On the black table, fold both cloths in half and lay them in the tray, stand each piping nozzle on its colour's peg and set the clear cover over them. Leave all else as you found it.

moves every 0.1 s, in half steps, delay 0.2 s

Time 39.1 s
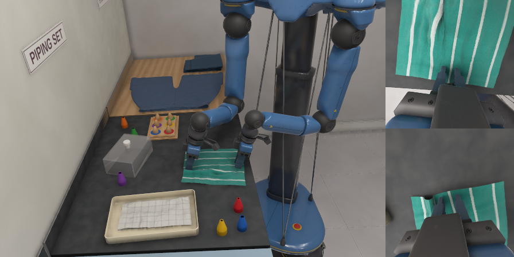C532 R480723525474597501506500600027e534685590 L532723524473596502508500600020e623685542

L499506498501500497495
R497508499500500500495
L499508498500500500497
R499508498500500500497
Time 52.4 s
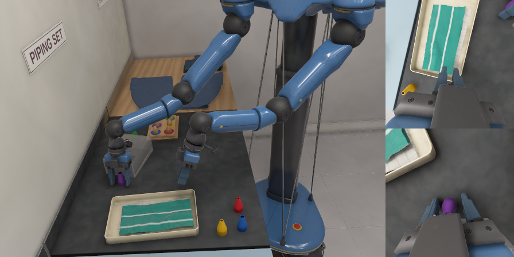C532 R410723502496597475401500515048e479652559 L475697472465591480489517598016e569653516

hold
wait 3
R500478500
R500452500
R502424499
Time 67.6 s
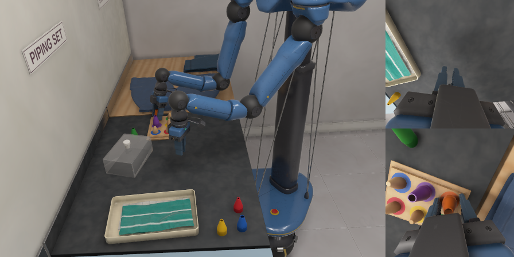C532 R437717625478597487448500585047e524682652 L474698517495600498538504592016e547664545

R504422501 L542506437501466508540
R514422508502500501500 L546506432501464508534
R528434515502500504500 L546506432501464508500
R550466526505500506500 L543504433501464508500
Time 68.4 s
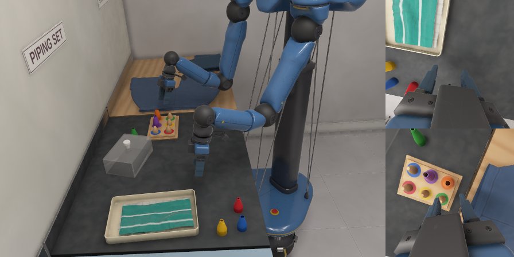C532 R448697631472595490449494586047e528683653 L492701489484599496488503599058e561670536

L543506430499464509500
L543506430497464508500
L544506431497464508500
L547506430495464507500
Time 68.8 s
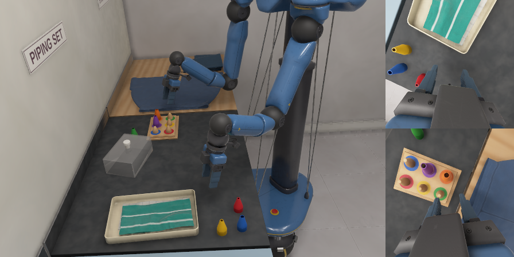C532 R452698632470595492449492586047e535685655 L502702474479597490461502592058e567672533

L547504430494464508500
L547504430494464508500
L547506430495464507500
L547506430495464507500
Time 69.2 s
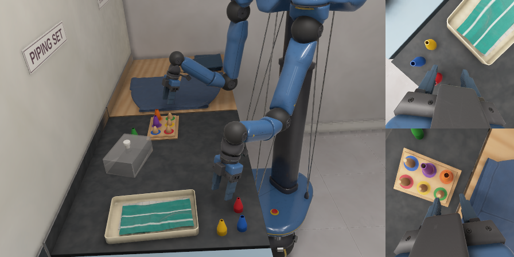C532 R452698632470595492449492586047e535685655 L512703458478595481437501578058e572672529

L546506432493466507500
L539504442494472505500
L530502458495478504500
L516500477
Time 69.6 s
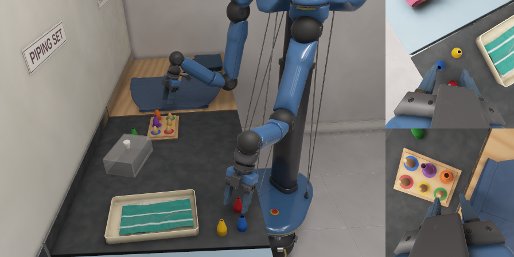C532 R452698632470595492449492586047e535685655 L522705443479593471419500559058e576672525

R500500500 L505498493500496500500
hold
hold
hold
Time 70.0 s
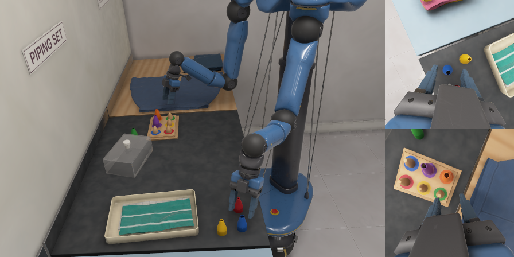C532 R452698632470595492449492586047e535685655 L525705439480593468415500552058e577671523

hold
L499500502
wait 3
L503522500
L504546498497500500500
L504562498
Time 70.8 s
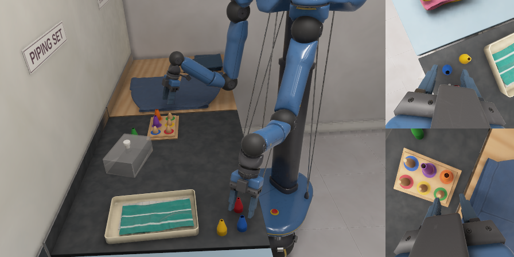C532 R452698632470595492449492586047e535685655 L525705439481593468415500552058e576671523

L503564500
L503554500
L500536500
L500518500
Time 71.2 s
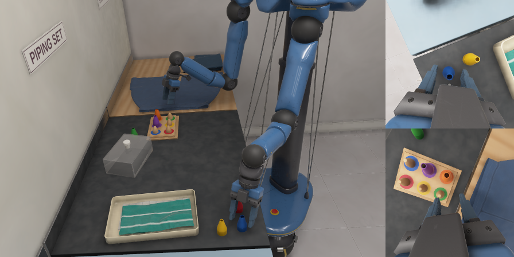C532 R452698632470595492449492586047e535685655 L525717439480593467415500552058e578673526

hold
hold
L500498500500500500470
hold
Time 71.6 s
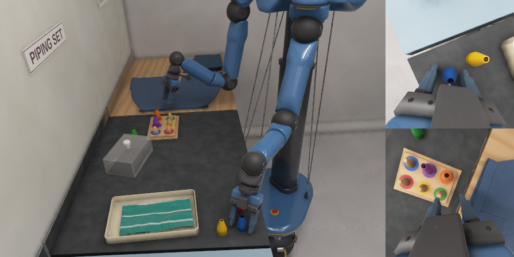C532 R452698632470595492449492586047e535685655 L526723439480592467415500552058e578673526

hold
hold
hold
hold
hold
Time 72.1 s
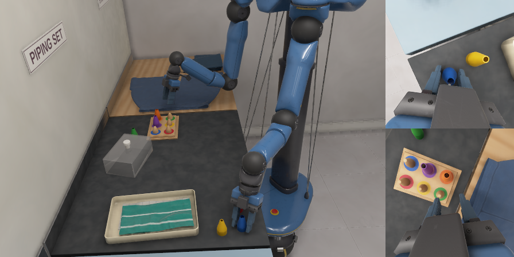C532 R452698632470595492449492586047e535685655 L525722439480592467415500552034e578673526

hold
L500478500
L498456506500502500500
L486446527500508500500
L470448552500516500500
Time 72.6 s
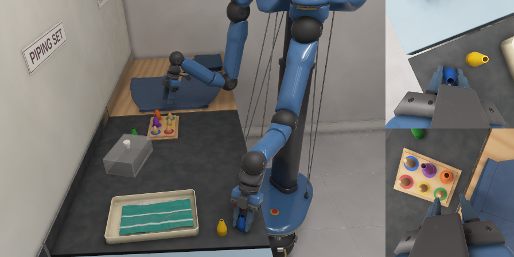C532 R452698632470595492449492586047e535685655 L525721438480592467415500552033e578673526

L454464575500524500500
L447484588501528498500
L444492593501530498500
L445494594502530501500
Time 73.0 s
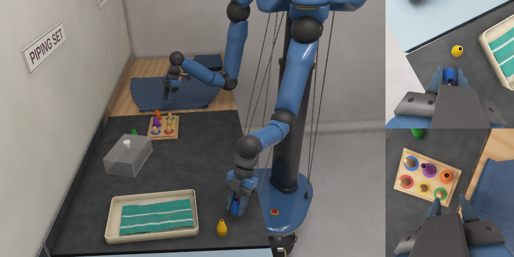C532 R452698632470595492449492586047e535685655 L519710449477592469421500561033e578675531

L447494592502530501500
L447494592502530501500
L447496592500530500500
L444496593500530500500
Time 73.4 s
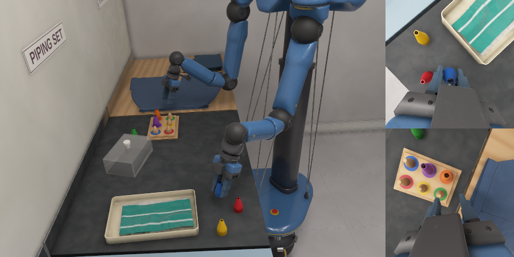C532 R452698632470595492449492586047e535685655 L507709469471593476437500578033e577678539

L445496594502530501500
L447494592502528501500
L447494592500528500500
L445496594500530500500
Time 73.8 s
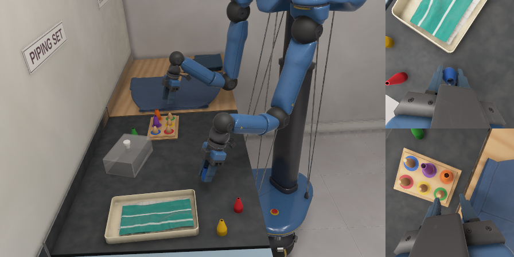C532 R452698632470595492449492586047e535685655 L495708490466593483456500590033e576679546

L447496592502530501500
L447494592502530501500
L448494593500530500500
L448494593500530500500
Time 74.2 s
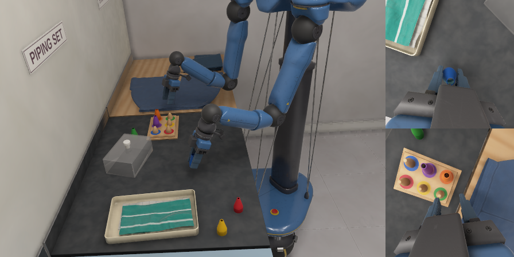C532 R452698632470595492449492586047e535685655 L483707511463593491477500597033e572679550

L448494593502530501500
L445494594502530501500
L448492593500530500500
L448492593500528500500
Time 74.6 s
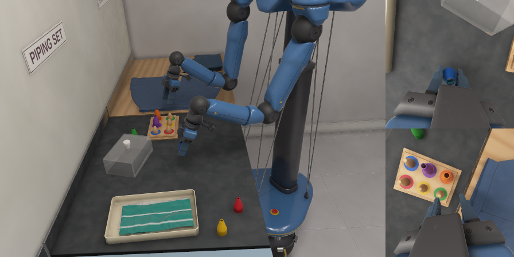C532 R452698632470595492449492586047e535685655 L471706531462593500500500600033e566677554

L448494593502530501500
L448496593502530501500
L448496593500530500500
L448498593500530500500
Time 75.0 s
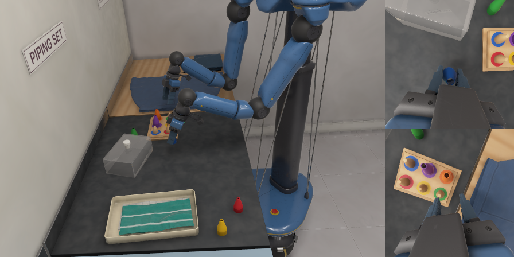C532 R452698632470595492449492586047e535685655 L460704552463593508523500597033e557673559

L449498592502528501500
L449500592502528501500
L451500590500530500500
L453500587500528500500
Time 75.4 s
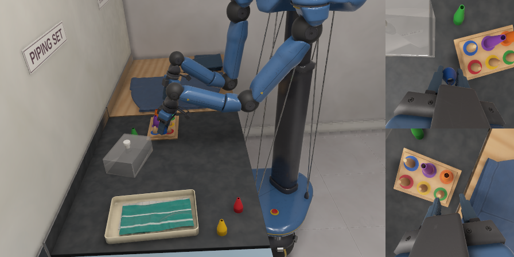C532 R452698632470595492449492586047e535685655 L448704573466593517544500590033e546667564

L464500568502522501500
L475500546502514501500
L488500521500506500500
L498498506
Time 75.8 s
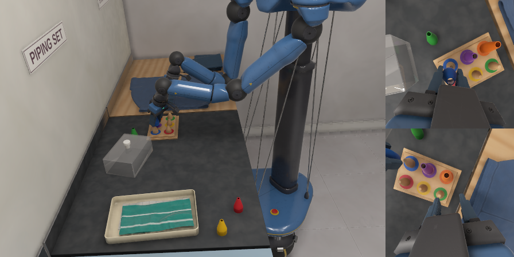C532 R452698632470595492449492586047e535685655 L438705591470593523562500579033e535656571

hold
hold
hold
hold
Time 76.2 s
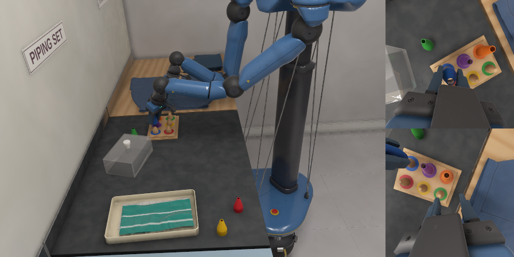C532 R452698632470595492449492586047e535685655 L437705594471593524564500577033e533654572

L498520499499500502500
L498540496
L500546497
L498540499
L498532499
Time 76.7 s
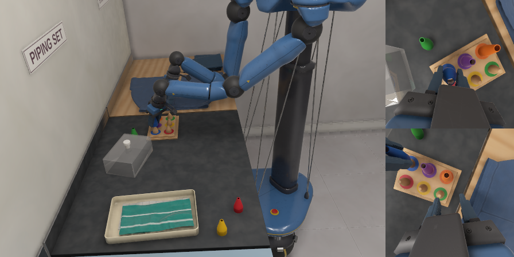C532 R452698632470595492449492586047e535685655 L436709594471593524564501577033e533654572

L500526500500500500513
L500516500
hold
hold
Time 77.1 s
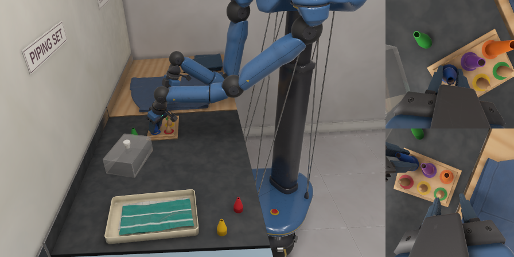C532 R452698632470595492449492586047e535685655 L436717594471593524564500577033e532653572

hold
hold
L500476500
L500452500
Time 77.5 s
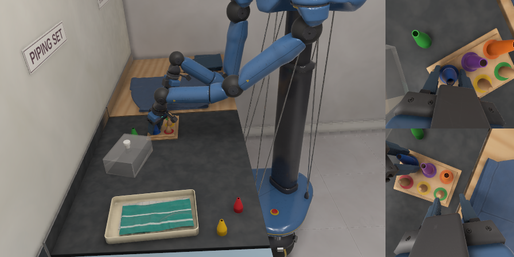C532 R452698632470595492449492586047e535685655 L436718594471593524564500577046e532653572

L500426500
R500500497500502500511 L505412496
R488502486500506500500 L515424472497498498500
R473502473497510500500 L529450442495494494500
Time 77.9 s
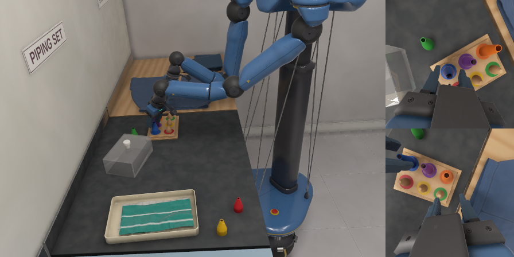C532 R452698632470595492449492586047e535685655 L436705594470592524564501577046e533654572

R456504454496516502500 L538478419494492491500
R443506439496524502500 L543496405493492490500
R436506432496526502500 L546506400493490490500
R434504431495526504500 L546506400491490491500
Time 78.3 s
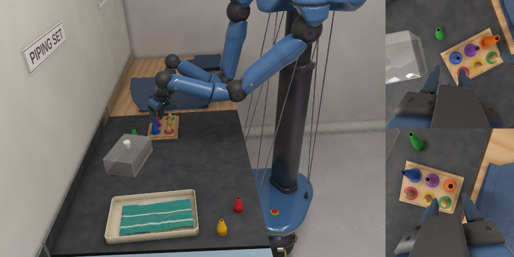C532 R444699625469595493458493591058e529684652 L443696580473595519560501580046e536657568

R434502431495526504500 L548504402491490489500
R434500434495528504500 L550504403491490489500
R434500434495528504500 L548504402491490489500
R434504431495526504500 L548504402491490489500
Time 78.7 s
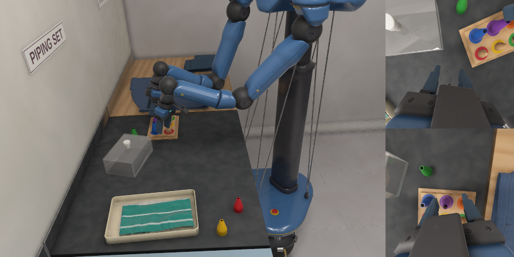C532 R430700610466594497478495597058e517679644 L453697558479597511554502584046e541662560

R436512435495526504500 L545502402491490489500
R441520441495524504500 L547504403494490488500
R455518456497518505500 L547504406494490488500
R472514470498512503500 L545502412493492490500
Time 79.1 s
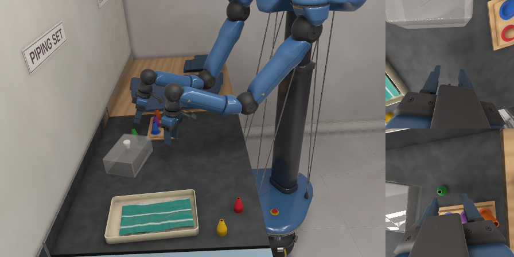C532 R415702595464593501498498600058e504671634 L464698537487599504548503588046e545664553

R486508485 L535500430493492493500
R495500497 L524500453496494495500
L512500477498498496500
hold
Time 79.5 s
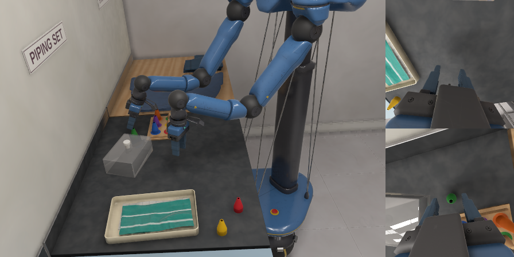C532 R410705589463593503506500600058e499666629 L472698519493600499542504591046e547665546

L500498500
hold
R502504501
R502522501
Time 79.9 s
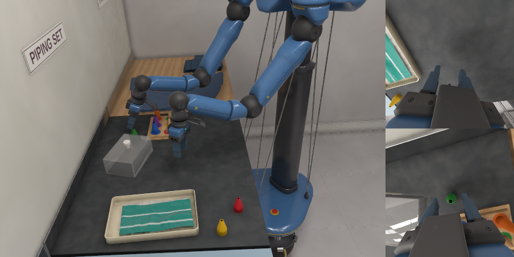C532 R410705590463593502506500600058e499666629 L473698517495600499542504591046e547664545

R503544500
R503560500
R500564500
R500554500
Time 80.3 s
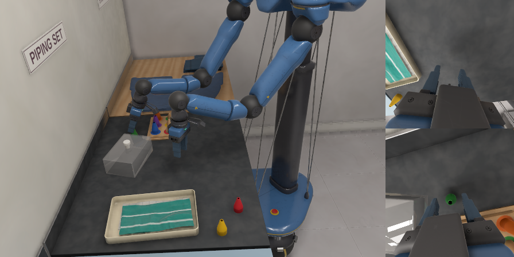C532 R410712589463593502505500600058e500667629 L473698517495600498542504591046e547664545

R500538500
R500518500
hold
hold
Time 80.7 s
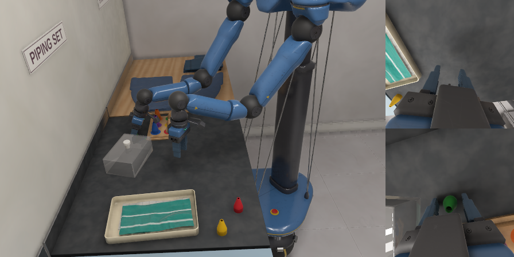C532 R410723589463593502506500600058e500667630 L473698517495600498542504591046e547664545

R502498501500500500470
hold
hold
hold
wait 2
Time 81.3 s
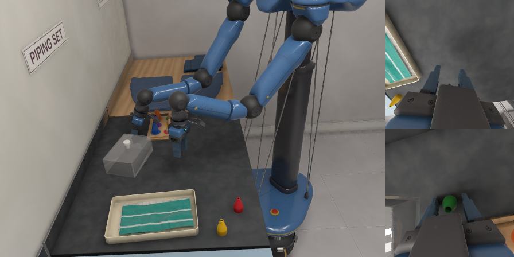C532 R410722590463593502506500600058e500667630 L473698517495600498542504591046e547664545

hold
hold
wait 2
R500480500
R500458500
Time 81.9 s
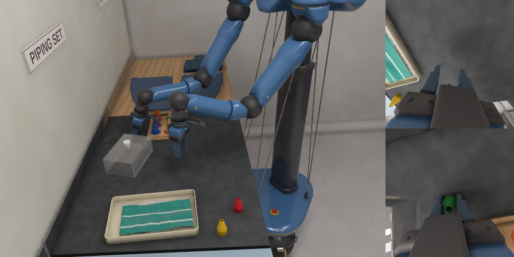C532 R410722590463593502506500600033e500667630 L473698517495600498542504591046e547664545

R503434502
R510416507500498500500
R530420524500492500500
R550438543500486500500
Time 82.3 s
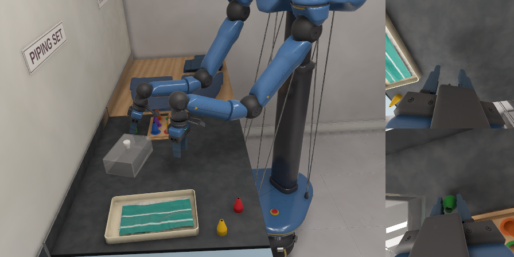C532 R410711590462593502505500600033e500667630 L473698517495600499542504591046e547664545

R564460555500482500500
R572478561501482498500
R575492563501480498500
R578500563501480498500
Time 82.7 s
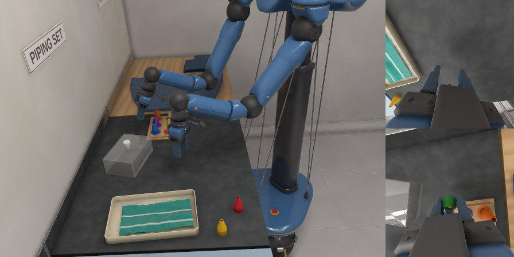C532 R422699599462592497494501600033e507673636 L473698517495600499542504591046e547664545

R578504563501480498500
R576508562500480500500
R573520559500480500500
R567530555501482498500
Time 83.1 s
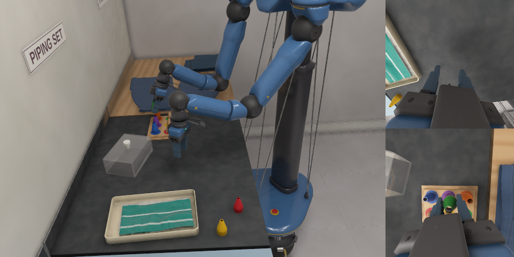C532 R438699613463593492479500598033e522681646 L473698517495600499542504591046e547664545

R551528542501486498500
R535522527500492500500
R515512513500496500500
hold
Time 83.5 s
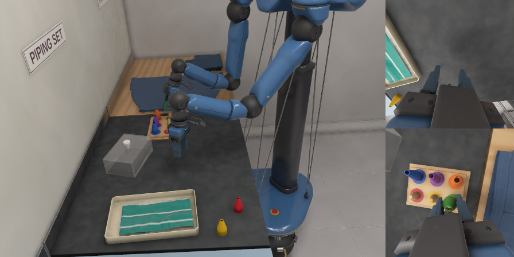C532 R451704623465593487467500594033e538685655 L473698517495600498542504591046e547664545

R500500500
hold
R502502501
R503520502502500501500
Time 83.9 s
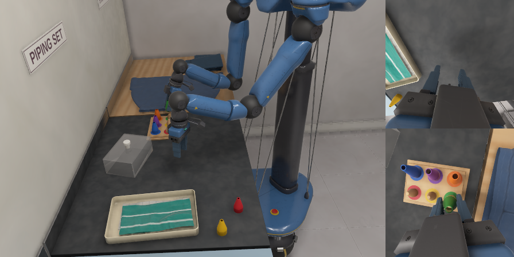C532 R452705624465593487466500594033e541685656 L473698517495600498542504591046e547664545

R503538502
R502542501
R502536501
R502532501
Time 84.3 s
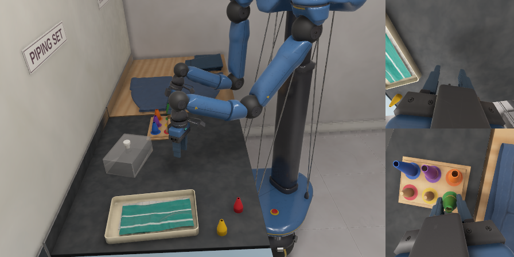C532 R453711625464593488466500594033e543685657 L473698517495600498542504591046e547664545

R500526500500500500513
R502516501
R502504501
hold
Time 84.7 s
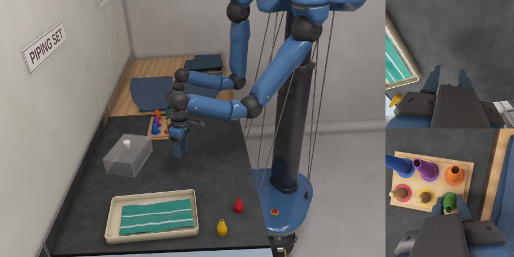C532 R453717625464593487466500594033e546686658 L473698517495600498542504591046e547664545

hold
hold
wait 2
R500478500 L512502486500490503512
R500454500 L527504473500480503500
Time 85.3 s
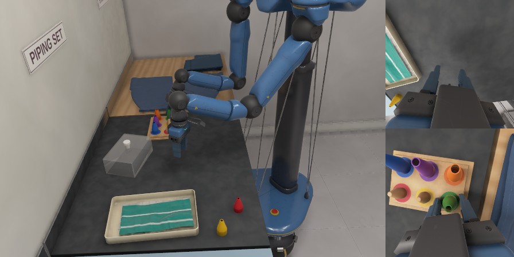C532 R453718625465593488466500594046e546686658 L473698517495600498542504591046e547664545

R500428500 L538504461502472504500
R503414502 L544506453504468505500
R519426521504502498500 L546506449502466504500
R539448542505502496500 L546506452501466506500
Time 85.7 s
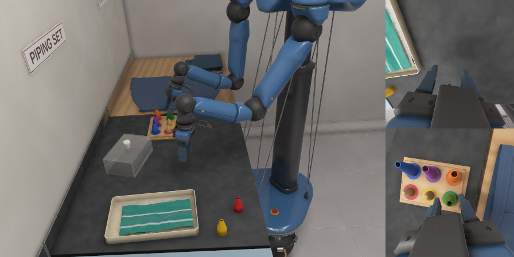C532 R453706625464593488466500594046e543685657 L479699511492600499526503596058e551667543

R555478561506500495500 L545504454501466506500
R563500570507500493500 L545504454501466506500
R553508557506502495500 L545504451499466504500
R535506540503502495500 L546508449499464504500
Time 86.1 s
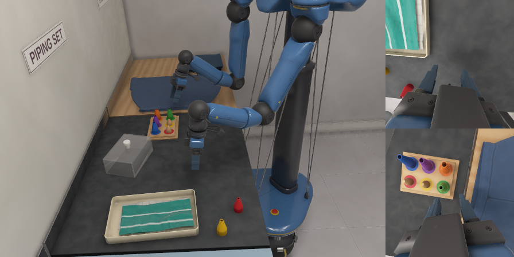C532 R462697635467594491467497594046e545685657 L489700500489599497500503600058e559671540

R518504520502500497500 L545508451501466506500
L545508451499466504500
L543504450498466506500
L545506451498466506500
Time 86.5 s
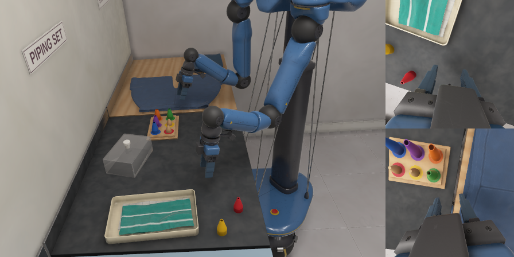C532 R469698642470595494467496594046e553685659 L499702489485599494474502596058e566673538

L546506452498466506500
L546506449498466503500
L546506449498466503500
L545504451497466505500
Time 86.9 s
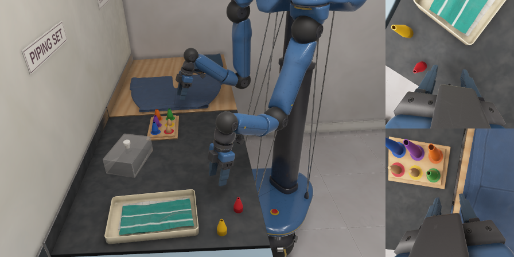C532 R469698642470595494467496594046e553685659 L509703478483598489449501586058e572675536

L546504449497466505500
L546504452497466505500
L539506459498472503500
L530504468498478503500
